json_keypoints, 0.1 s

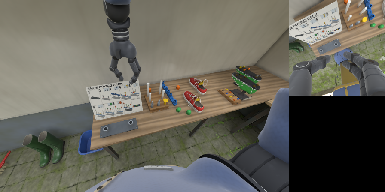R 538 5 473, -2 3 -100, -38 -92 -2, 36, tips 0 -30 177, 15 29 178, -15 29 178. Base. Head -10 47. Camera 133 -17 771, 66 -11 -74, -17 -99 0
{"arm": {"points": [540.8, 2.1, 592.6, 548.8, 31.3, 473.1, 527.6, -20.4, 472.2], "thumb": [0.0, -29.8, 176.6], "index": [15.2, 28.6, 178.2], "middle": [-15.2, 28.6, 178.2]}, "base": [0.0, 0.0, 0.000], "head": [-0.169, 0.827]}

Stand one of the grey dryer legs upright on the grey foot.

{"arm": {"points": [557.6, -28.4, 553.4, 575.3, -5.5, 433.6, 540.0, -49.0, 433.2], "thumb": [0.0, -30.3, 176.8], "index": [15.2, 28.2, 178.2], "middle": [-15.2, 28.2, 178.2]}, "base": [0.0, -0.1, 0.000]}
